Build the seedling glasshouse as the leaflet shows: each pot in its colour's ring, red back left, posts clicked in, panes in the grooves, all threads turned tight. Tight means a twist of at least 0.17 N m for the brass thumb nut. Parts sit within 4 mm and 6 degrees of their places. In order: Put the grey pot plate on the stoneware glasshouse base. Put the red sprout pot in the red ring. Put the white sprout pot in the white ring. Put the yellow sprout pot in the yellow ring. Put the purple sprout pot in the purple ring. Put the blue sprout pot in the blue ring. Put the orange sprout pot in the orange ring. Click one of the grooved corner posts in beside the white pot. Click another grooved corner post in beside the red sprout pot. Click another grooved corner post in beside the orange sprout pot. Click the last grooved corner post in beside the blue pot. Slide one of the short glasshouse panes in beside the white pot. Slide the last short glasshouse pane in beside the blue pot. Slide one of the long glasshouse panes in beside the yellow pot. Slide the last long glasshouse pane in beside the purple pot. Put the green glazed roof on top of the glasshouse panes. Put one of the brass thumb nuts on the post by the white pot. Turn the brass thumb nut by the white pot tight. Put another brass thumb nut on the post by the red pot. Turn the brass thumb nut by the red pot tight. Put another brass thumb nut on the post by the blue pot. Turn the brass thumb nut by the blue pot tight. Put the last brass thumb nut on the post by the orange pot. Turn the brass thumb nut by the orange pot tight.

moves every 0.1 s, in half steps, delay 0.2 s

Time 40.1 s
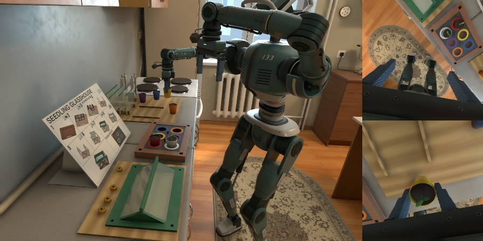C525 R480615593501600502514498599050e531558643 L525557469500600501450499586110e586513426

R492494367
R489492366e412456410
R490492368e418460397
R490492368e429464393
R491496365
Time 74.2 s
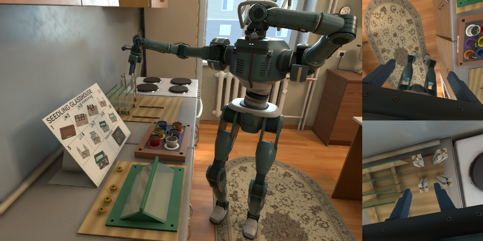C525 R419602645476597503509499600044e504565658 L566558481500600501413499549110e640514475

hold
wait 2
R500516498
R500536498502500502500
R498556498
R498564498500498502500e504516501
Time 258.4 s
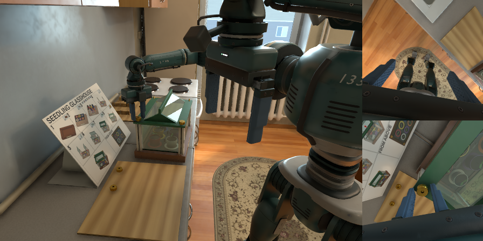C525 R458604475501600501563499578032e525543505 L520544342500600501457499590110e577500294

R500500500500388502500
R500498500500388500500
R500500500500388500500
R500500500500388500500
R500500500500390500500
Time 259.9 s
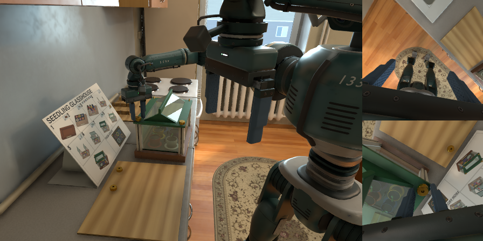C525 R458603474501600501434501425032e525543505 L520544342500600501457499590110e577500294

R500500500500386500500
R500500500500396500500
R500500500500436500500
R500500500500476500500
hold
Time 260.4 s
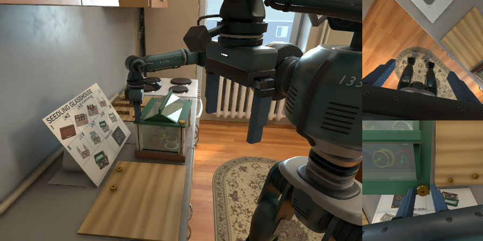C525 R458603474501600501517500401032e525543505 L520544342500600501457499590110e577500294

hold
R500500500500516500468e502494500
R500500500500536500500 Le498504498
R500500500500568500500
R500500500500598500500e500496500 Le500504500
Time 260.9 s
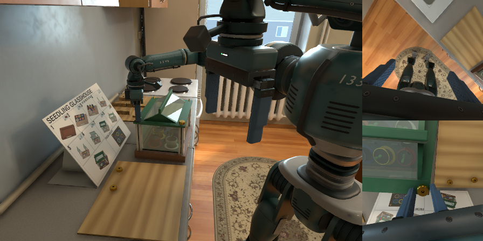C525 R458603474501600501507501400025e525543506 L520544342500600501457499590110e577500294

R500500500500610500500
R500500500500614500500
R500500500500614500500
R500500502500614500500
R500500502500612500500
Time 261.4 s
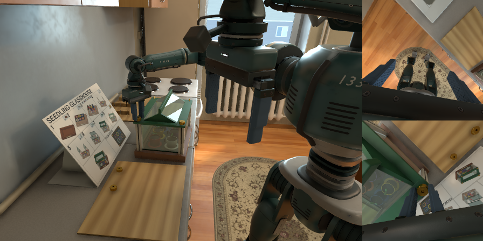C525 R458603474500600501421501438024e525542506 L520544342500600501457499590110e577500294

R500500500500614500500
R500500500500614500500
R500500500500614500500
R500500502500614500500e500496498
R500500502500614500500
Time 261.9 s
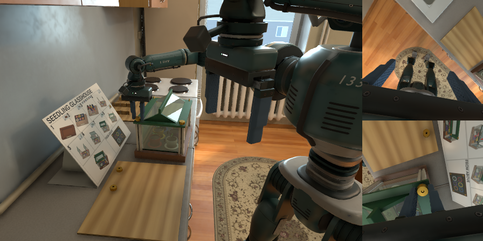C525 R458603474500600501407500537024e525543506 L520544342500600501457499590110e577500294

R500500500500612500500
R500500500500614500500
R500500500498614500500
R500500500500612500500
R500500500500614500500
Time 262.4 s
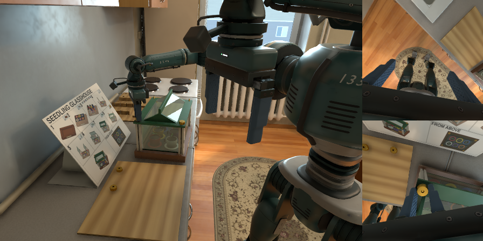C525 R458603474501600501485499599024e525543505 L520545342500600501457499590110e577500294

R500500500498614500500e502494502 Le500500502
R500502500500612500500
R500500500500612500500
R500502500498614500500
R500502500500614500500
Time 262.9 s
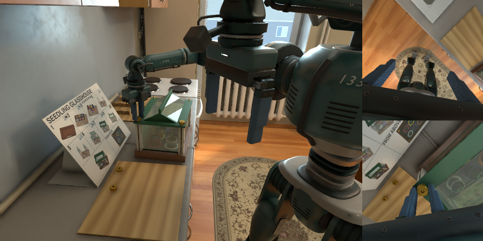C525 R458604474501600501578499562024e525542505 L520544342500600501457499590110e577500294

R500502500500614500500
R500502500500612500500
R500502500500614500500
R500502500500608500500
R500502500500590500500e502494502 Le500500502
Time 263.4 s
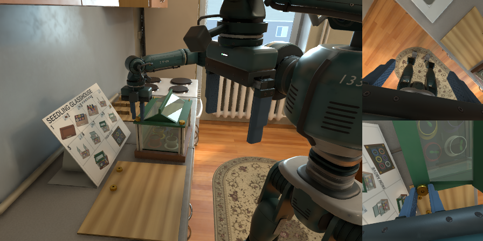C525 R458604474501600501593500463024e525543505 L520544342500600501457499590110e577500294

R500502500500566500510
R500502500500536500508
hold
R500498500
R500498500500492500500
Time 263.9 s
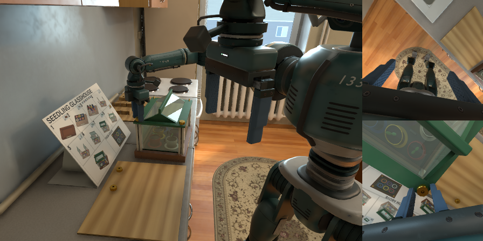C525 R458604474501600501563500423032e525542505 L520544342500600501457499590110e577500294

R500500500500454500500
R500500500500412500500
R500500500500392500500
R500500500500386500500
R500500500500386502500
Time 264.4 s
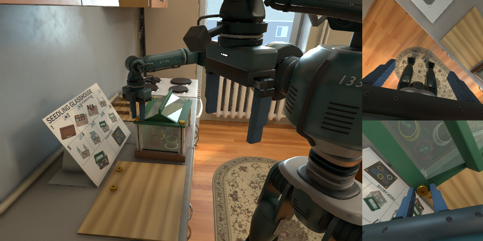C525 R458604474501600501594499466032e525542505 L520544342500600501457499590110e577500294

R500500500500388500500
R500500500500390500500
R500500500500386500500e500494500
R500500500500388500500 Le498504498
R500500500500388500500
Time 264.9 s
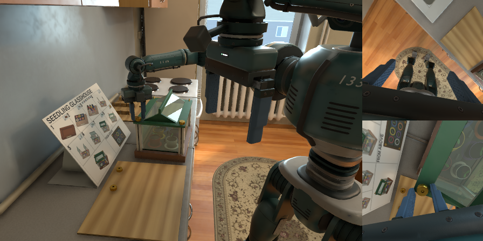C525 R458604474501600501577499564032e525543506 L520544342500600501457499590110e577500294

R500500500500388500500e500498500
R500500500500388502500
R500500500500388502500
R500500500500388500500
R500500500500386500500
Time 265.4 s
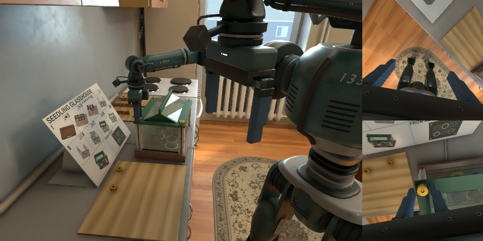C525 R458604474500600501485499599032e525542506 L520545342500600501457499590110e577500293

R500500500500388500500
R500500500500388500500
R500500500500388500500
R500500500500388500500
R500500500500394500500e500494500 Le500500502
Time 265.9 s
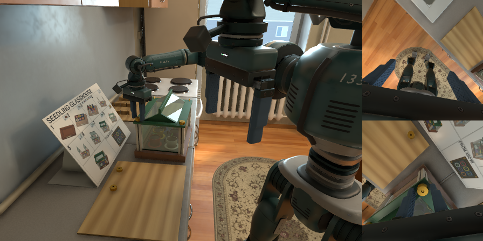C525 R458604474501600501407500537032e525543506 L520544342500600501457499590110e577500293

R500500500500434500500
R498498500500474500500
hold
hold
R500500500500518500468
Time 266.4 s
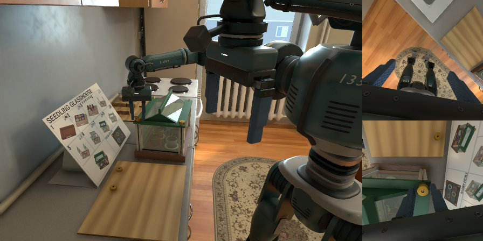C525 R458604475501600501401501486032e525542505 L520544342500600501457499590110e577500294

R502500498500538500500
R502500500500568500500
R500500500500596500500
R500502500500610500500
R500502500500614500500
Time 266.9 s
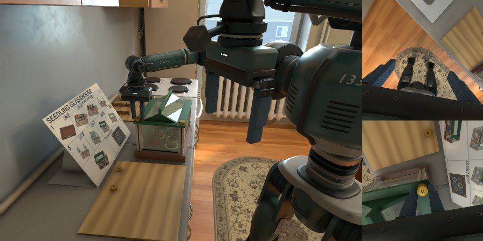C525 R458604475501600501406500533024e525542506 L520544342500600501457499590110e577500294

R500502500500612500500
R500502500500612500500
R500502500500614500500
R500502500500612500500e500494500 Le500500502
R500502500500592500500
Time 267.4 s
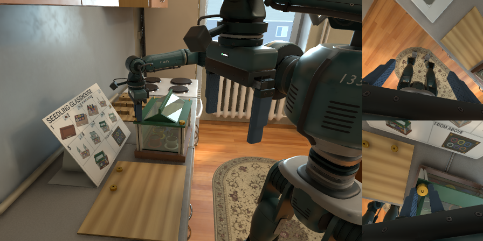C525 R458604474501600501481499598024e525543506 L520544342500600501457499590110e577500294

R500502500500568500500
R500502500500560500500
R500502500500558500500
R500500500500556500500
R500500500500556500500
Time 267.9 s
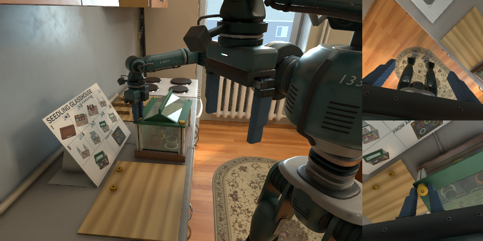C525 R458604474501600501547499588024e525542505 L520544342500600501457499590110e577500294

R500500500500556500500
R500500500500556500500
R500500500500556500500
R500500500500554500500
R500500500500542500500
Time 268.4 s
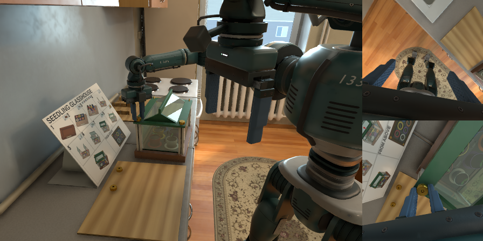C525 R458604474501600501585499553024e525543505 L520544342500600501457499590110e577500294

R500500500500490500500
R500500500500474500500
hold
hold
hold
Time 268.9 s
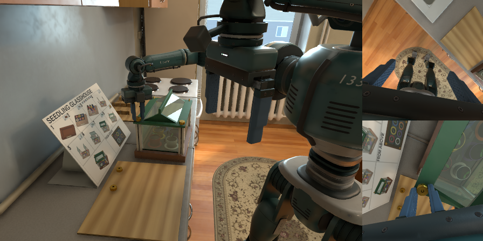C525 R458604474501600501587499549023e525543505 L520544342500600501457499590110e577500294

R500500500500512500500
R500500500500526500500
R500500500500532500500
R500500500500530500500
R500500500500520500500
hold
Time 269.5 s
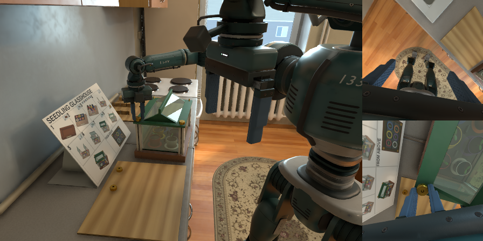C525 R458604474501600501594499533023e525543505 L520544342500600501457499590110e577500294

hold
R500500500500502500517
hold
hold
hold
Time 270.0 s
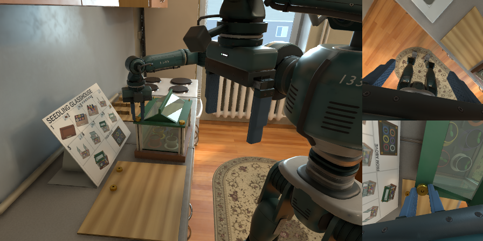C525 R458604474501600501596499528029e525543505 L520544342500600501457499590110e577500294

hold
hold
R500496500
R500482500500498500500
R497464496500492500500
R492452487500470500500
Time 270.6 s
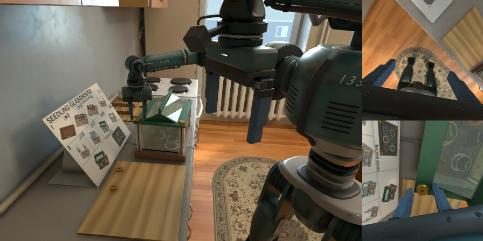C525 R458602474501600501596499528040e525543505 L520544342500600501457499590110e577500294

R487450476500446500500
R482470469500428500500
R480496467500420500500
R480520467500418500500
R479530465500418500500e477498476
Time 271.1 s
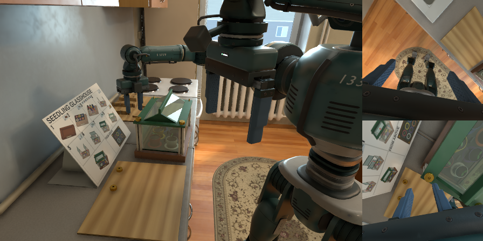C525 R454594468501600501571499571040e520541501 L520544342500600501457499590110e577500294

R481536465500418500500e475498474
R481540465500416500500
R480546467500418500500
R480548467498418500500
R479550465498418502500
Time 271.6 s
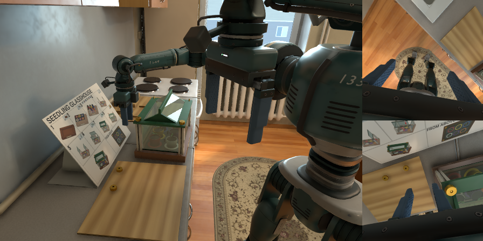C525 R449604459501600501502499600040e514542494 L520544342500600501457499590110e577500294

R479554465500416502500
R479558465500418500500
R481566465500418500500
R482574469500422502500
R485580472500432502500e478526457
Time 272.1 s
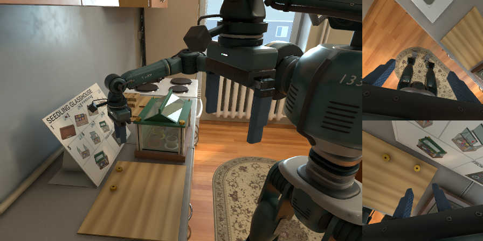C525 R443619450501600501432500573040e507548485 L520544342500600501457499590110e577500294

R490568481500454500500
R494548491500478500500
R498524498
hold
hold
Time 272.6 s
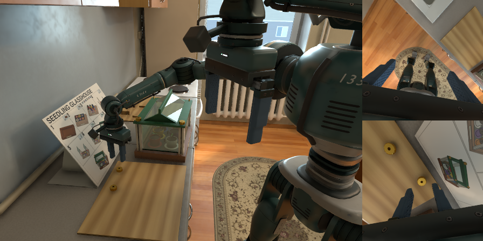C525 R441634446501600502411500545040e503554477 L520545342500600501457499590110e577500294

hold
hold
R500512500498498500500
R500526500
R502540498500498500500
R502546498
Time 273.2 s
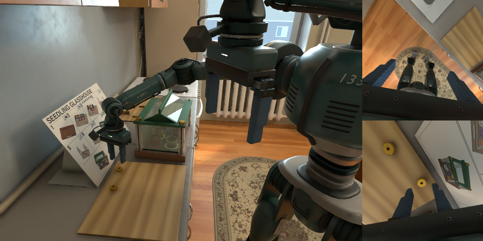C525 R441636446500600501410500544040e504555477 L520544342500600501457499590110e577500294

R502540498
R500528500
R500514500
hold
hold
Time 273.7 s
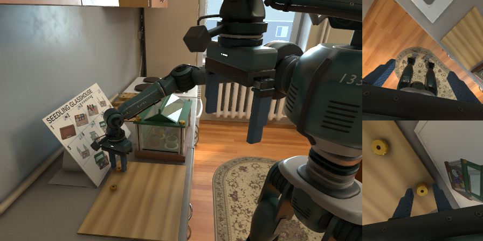C525 R441645446500600501410500544040e503559474 L520544342500600501457499590110e577500294

R500500500500500502460
hold
hold
hold
hold
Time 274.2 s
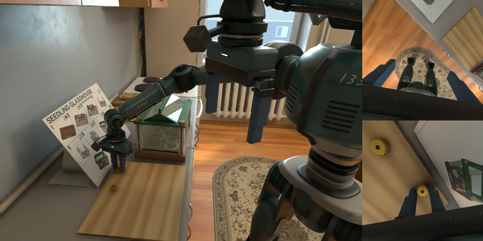C525 R441645446500600501410499544024e503559474 L520544342500600501457499590110e577500294

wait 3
R500482500
R500458500
R501424504500498498500
R504396511500494498500
R506380523500490500500
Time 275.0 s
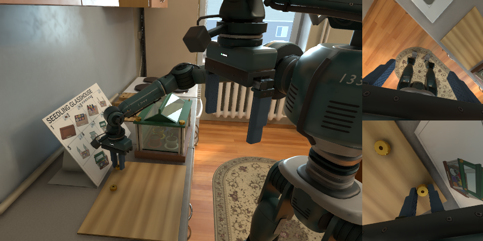C525 R441639446500600501410499543024e504555477 L520544342500600501457499590110e577500294

R509378537500486500500
R512382555500478498500
R517396572500470498500
R522418596500462498500
R527442611500454498500
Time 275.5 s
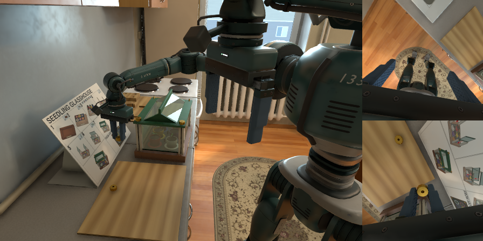C525 R444608455500600501405500530024e511544491 L520544342500600501457499590110e577500294

R531466622500450500500
R529484625500448500500
R530496629502448500500
R530498627502448500500
R532498628500446500500
